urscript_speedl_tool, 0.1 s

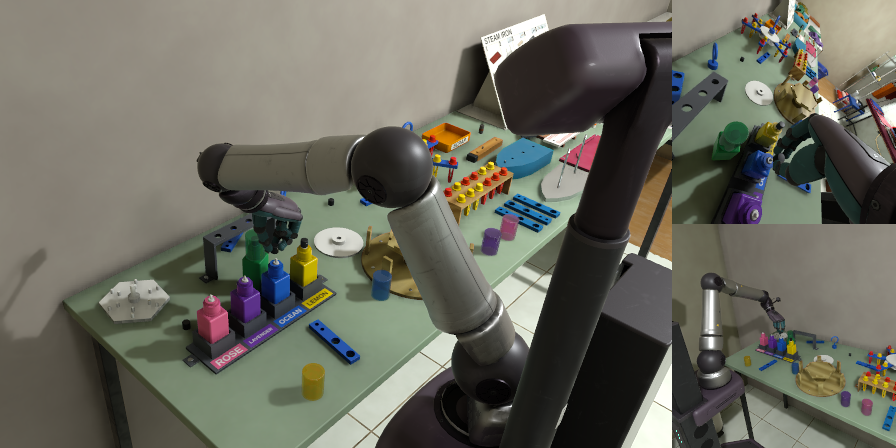R -78 717 985, 0 100 0, 77 0 63, 7, tips 15 34 125, 24 55 126, 6 56 125, -10 42 58, -22 41 52. Base. Camera 880, 3 56 83, 100 -5 0

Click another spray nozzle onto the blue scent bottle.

speedl(in_tool([0.000, 0.000, 0.000, 0.00, 0.00, 0.00]), a=5)
rq_move(255)
set_thumb([0.000, 0.000, 0.000])
set_index([0.000, 0.000, 0.000])
set_middle([0.000, 0.000, 0.000])
set_ring([0.000, 0.000, 0.000])
set_little([0.000, 0.000, 0.000])
set_base([0.000, 0.000, 0.00])
